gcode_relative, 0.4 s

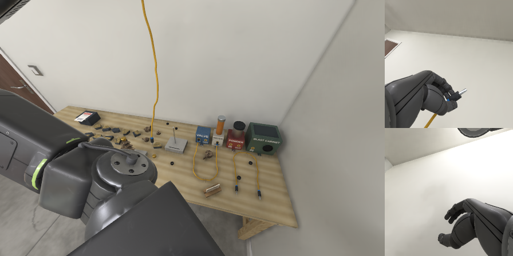R 278 -268 1203, 100 -3 7, -8 -49 87, 30, tips 13 18 104, 20 61 105, 5 60 105, -9 33 56, -18 32 50. L 313 472 1725, 97 24 1, 22 -86 -47, 9, tips 12 -28 105, 19 -50 105, 5 -49 105, -8 -36 47, -18 -35 43. Base. Head 50 43. Camera 105 60 1590, 46 57 -68, 77 -64 0

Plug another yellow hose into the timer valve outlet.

T1 G91 G1 X-0.5 Y0.5 Z0.2 A0.0 B0.0 C0.0 S29.9
T2 G91 G1 X-0.7 Y0.7 Z-0.1 A0.0 B0.0 C0.0 S0.0
M100 (base) 9.9 -21.6 0.2
